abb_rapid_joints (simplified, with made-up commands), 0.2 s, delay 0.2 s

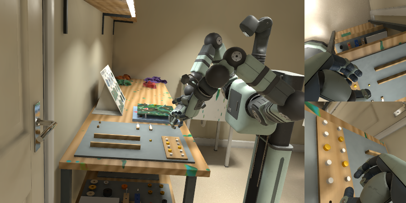R joints 153 -5 31 130 1 12 -16, 398 15 77, 1 0 -100, 73 68 0, 12, tips 15 22 91, 14 57 92, 5 37 62, -8 34 55. L joints 145 72 68 93 84 -38 66, 473 336 267, 56 -79 -24, 14 -19 97, 25, tips 12 -21 105, 18 -58 106, 4 -58 106, -10 -58 102. Torso joints 622. Base. Camera 622 1201 500, -8 -97 -24, -99 5 9
T_ROB_R: MoveAbsJ [153.3,-4.7,31.3,129.9,0.7,11.7,-16.1], v10, fine, tool0;
T_ROB_R: g_MoveTo 12.0;
T_ROB_R: Set_thumb [14.6,22.1,90.5];
T_ROB_R: Set_index [14.2,56.7,91.9];
T_ROB_R: Set_middle [5.3,36.6,62.2];
T_ROB_R: Set_ring [-8.2,34.1,55.1];
T_ROB_L: MoveAbsJ [145.4,72.1,67.6,92.6,84.4,-38.2,65.7], v10, fine, tool0;
T_ROB_L: g_MoveTo 24.9;
T_ROB_L: Set_thumb [12.1,-20.5,104.6];
T_ROB_L: Set_index [17.9,-58.0,105.5];
T_ROB_L: Set_middle [3.8,-58.0,105.7];
T_ROB_L: Set_ring [-10.2,-58.4,102.4];
Set_torso [621.9];
Set_base [0.0,0.0,0.0];

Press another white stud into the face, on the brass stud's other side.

T_ROB_R: MoveAbsJ [145.9,-10.8,32.2,128.0,1.9,19.3,-13.5], v150, fine, tool0;
T_ROB_R: g_MoveTo 12.2;
T_ROB_R: Set_index [14.2,56.7,91.8];
T_ROB_R: Set_middle [5.3,36.7,61.7];
T_ROB_R: Set_ring [-8.2,34.1,55.2];
T_ROB_L: MoveAbsJ [145.5,72.2,67.7,92.8,84.4,-38.2,65.8], v10, fine, tool0;
T_ROB_L: Set_thumb [12.2,-20.3,104.6];
T_ROB_L: Set_index [18.4,-57.6,105.5];
T_ROB_L: Set_middle [3.8,-58.0,105.6];
